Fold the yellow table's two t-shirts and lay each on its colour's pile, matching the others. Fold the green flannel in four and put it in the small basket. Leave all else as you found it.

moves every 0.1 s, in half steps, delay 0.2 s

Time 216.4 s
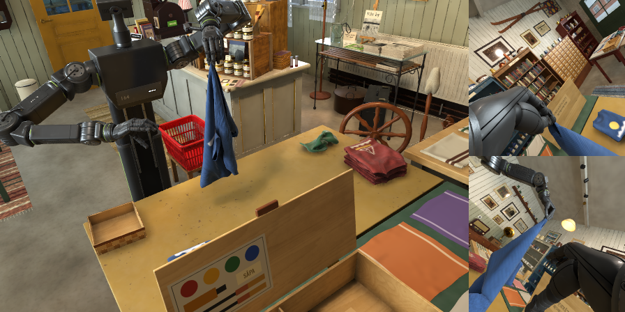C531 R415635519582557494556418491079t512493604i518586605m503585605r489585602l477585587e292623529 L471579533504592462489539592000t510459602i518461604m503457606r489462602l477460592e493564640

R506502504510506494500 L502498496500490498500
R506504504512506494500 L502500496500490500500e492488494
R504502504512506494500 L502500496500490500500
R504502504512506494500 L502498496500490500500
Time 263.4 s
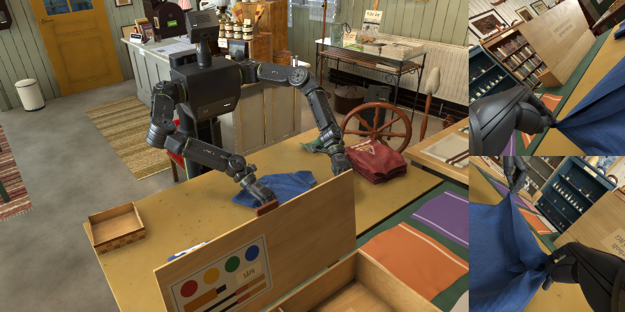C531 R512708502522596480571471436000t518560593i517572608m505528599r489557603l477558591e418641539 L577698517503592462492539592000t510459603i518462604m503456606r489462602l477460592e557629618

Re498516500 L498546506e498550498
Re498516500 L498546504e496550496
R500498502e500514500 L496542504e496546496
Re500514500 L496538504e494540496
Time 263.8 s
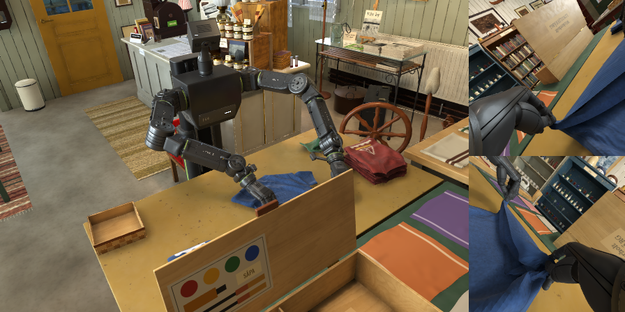C531 R512708502522596480571471436000t518560593i517572608m505528599r489557603l477558591e417643538 L577706517503592462492539592000t510459603i518462604m503456606r489462602l477460592e557637618

Re502512502 L496530504e496534494
R498500502 L498524504
L498516504
hold
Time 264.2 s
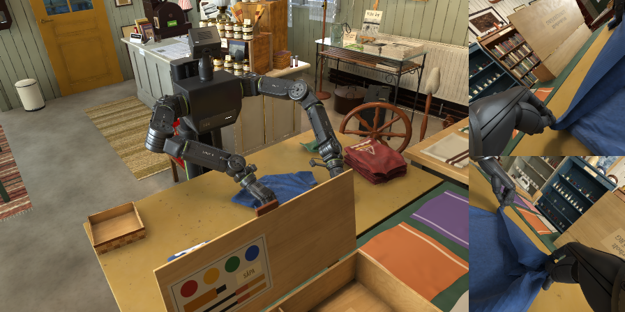C531 R512708502522596480571471436000t518560593i517572608m505528599r489557603l477558591e416645538 L577713517503592462492539592000t510459603i518462604m503456606r489462602l477460592e557644618

hold
hold
hold
B503500500
B512500500
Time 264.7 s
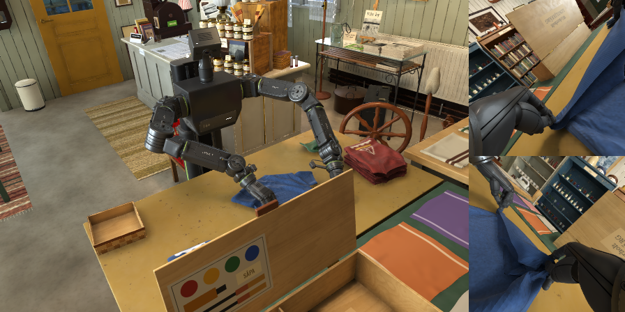C531 R512708502522596480571471436000t518560593i517572608m505528599r489557603l477558591e416646538 L577714517503592462492539592000t510459603i518462604m503456606r489462602l477460592e557646618

B521500500
B523500500
B516500500
L496494506
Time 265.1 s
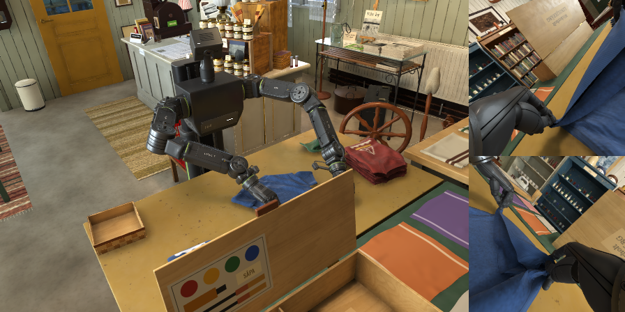C531 R515708497522596480571470436000t518560593i517572608m505528599r489557603l477558591e419646534 L580714512503592461492539592000t510459603i518462604m503456606r489462602l477460592e560646614

R494488512
hold
hold
hold
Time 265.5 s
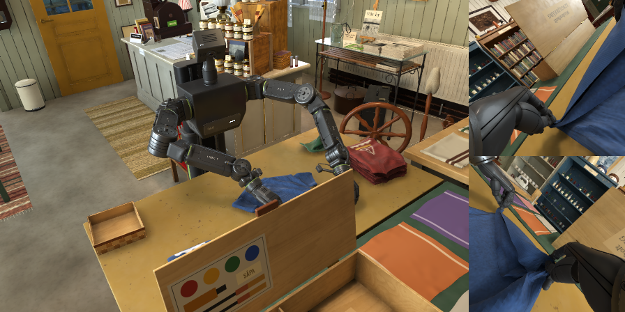C531 R517708495522596480571470437000t518560593i517572608m505528599r489557603l477558591e420645531 L582714509503592462492539592000t510459603i518462604m503456606r489462602l477460592e563646611

hold
hold
hold
hold
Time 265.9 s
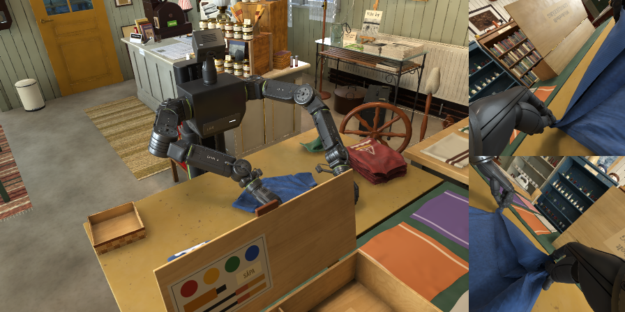C531 R517708495522596480571471436000t518560593i517572608m505528599r489557603l477558591e421646531 L582715509503592462492538592000t510459603i518462604m503456606r489462602l477460592e562646610

hold
hold
hold
hold
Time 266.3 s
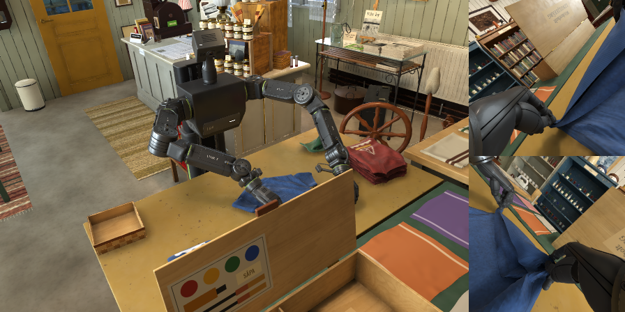C531 R517708495522596480571471436000t518560593i517572608m505528599r489557603l477558591e421646531 L582714510503592462492539592000t510459603i518462604m503456606r489462602l477460592e562646611

R496504500
R492510496
R490518494
R488520492
R488522492
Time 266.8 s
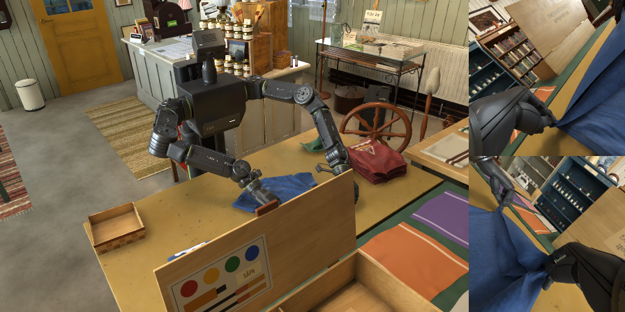C531 R516709494522596480571471437000t518560593i517572608m505528599r489557603l477558591e420646531 L582714510503592462492539592000t510459603i518462604m503456606r489462602l477460592e562646611

R486524490
R486524490
R488524492
R490522494
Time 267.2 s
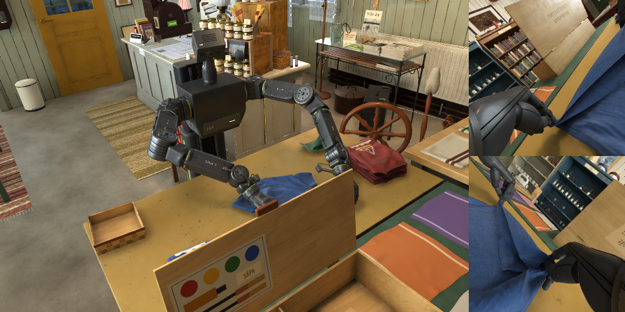C531 R515713493522596480571471437000t518560593i517572608m505528599r489557603l477558591e420649531 L582714510503592462492539592000t510459603i518462604m503456606r489462602l477460592e562646611

R490518494 L498498504
hold
hold
hold
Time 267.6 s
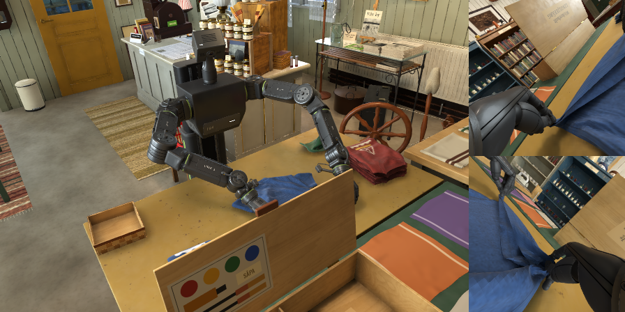C531 R513717491522596480571471436000t518560593i517572608m505528599r489557603l477558591e419652531 L582714510503592462492539592000t510459603i518462604m503456606r489462602l477460592e562646611

hold
Rt499508493i500488500m500502501r500501500
Rt496487507i500495500m498519507r500509501l499508501
Rt495459513i500504499m498542508r500519500l500517500
Rt496446511i500510497m499547504r501518500l500519498
Rt496443503m501537499r501514499l501512497
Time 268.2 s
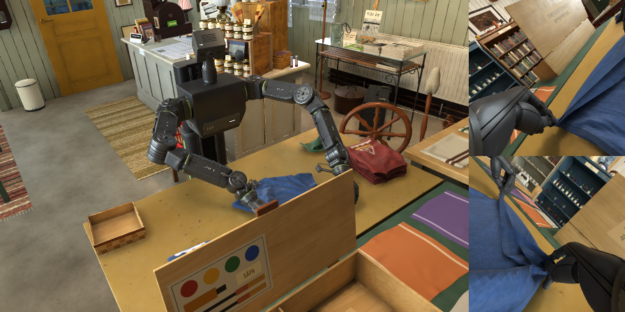C531 R513718491522596480571471436000t518558594i517571608m504533602r489559603l477560592e419652531 L582714510503592462492539592000t510459603i518462604m503456606r489462602l477460592e562646610

Rt497456494m501517497r500508499l501506498
Rt497464492i500502500m500505499l500503499
Rt496472492l500502499
Rt497480493
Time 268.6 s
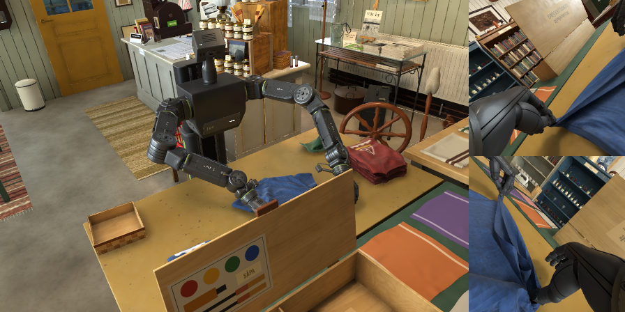C531 R513716491522595480571470437063t515505606i517580605m503581605r490579603l477579590e419652531 L581714510503592462492539592000t510459603i518462604m503456606r489462602l477460592e562646610

Rt495488495
Rt494494496
Rt493497497
Rt494500498
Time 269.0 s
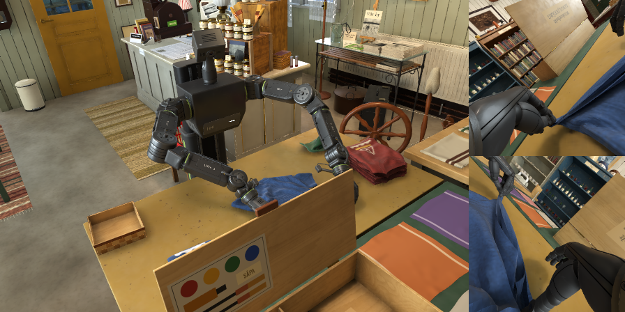C531 R513716491522596481571471436080t517487602i517581605m503581605r489581602l477579590e419651531 L581714510503592461492539592000t510459603i518462604m503456606r489462602l477460592e562646610

Rt494502499
Rt494502500
Rt495501500
Rt496498500
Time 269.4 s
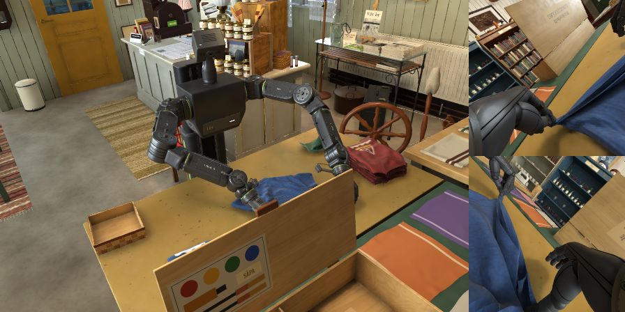C531 R513717491521596481571471436080t516488600i517581605m503581605r489581602l477579590e419652531 L581714510503592461492539592000t510459603i518462604m503456606r489462602l477460592e562646610

Rt498497500
Rt499497500
R498506500
Rt499498499
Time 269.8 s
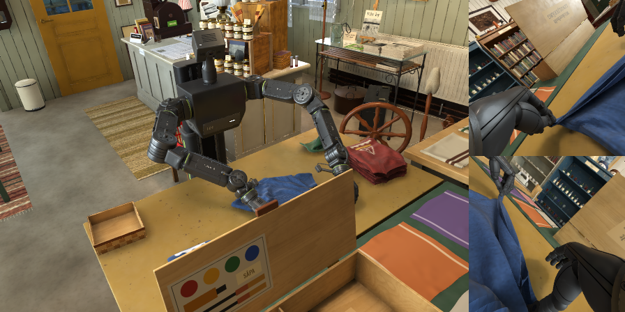C531 R513717491521596481571471436078t515490601i517581605m503581605r489581602l477579590e419652531 L581714510503592461492539592000t510459603i518462604m503456606r489462602l477460592e562646610

Rt499498499
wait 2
R496494496500500500500t499499500
R494482492
R490470490500500502500t499499500
R486462490502500502500e500460502
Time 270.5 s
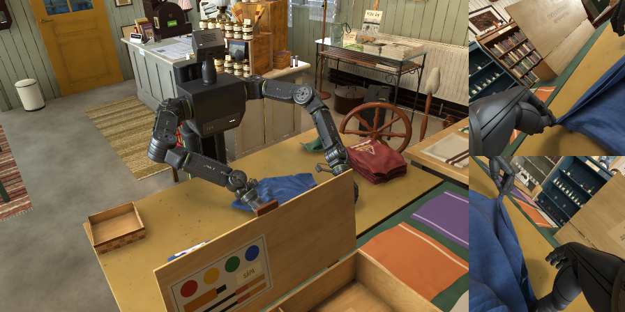C531 R512717491521596481571472436077t517491601i517581605m503581605r489581602l477580590e419651531 L581714510503592462492539592000t510459603i518462604m503456606r489462602l477460592e562646610

R482460489502500504500t499497499e502458502
R480458489504500504500t498497499
R476458487504498504500
R472458485504496506500
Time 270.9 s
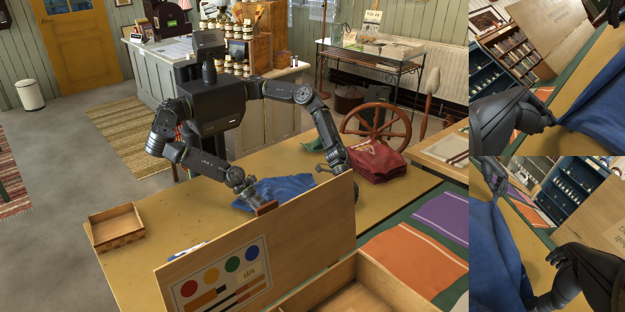C531 R510710488520596482572474435074t520494602i517581605m503581605r489581602l477580590e418645531 L581714510503592462492539592000t510459603i518462604m503456606r489462602l477460592e562646610

R468458485504494506500t496497500e482472503
R466458487506494506500t497504502e476488501
R462460487506494506500t498506503e470494501
R460462487506494506500t498505502e472490503
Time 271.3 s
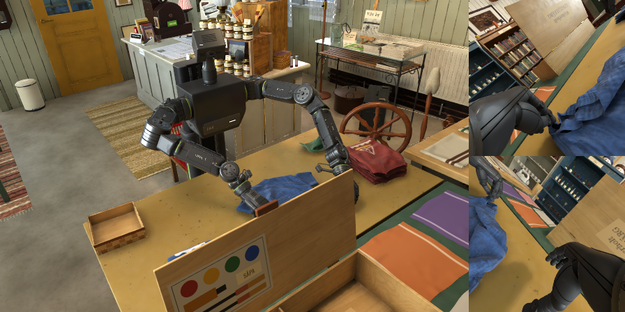C531 R506703485517597485574478436077t516492602i517581605m503581605r489581602l477580590e416639532 L582714510503592462492539592000t510459603i518462604m503456606r489462602l477460592e562646610

R458462489504494506500
R456466491504494506500t498501500
R456470493504494506500t499501500
R458472493506496506500
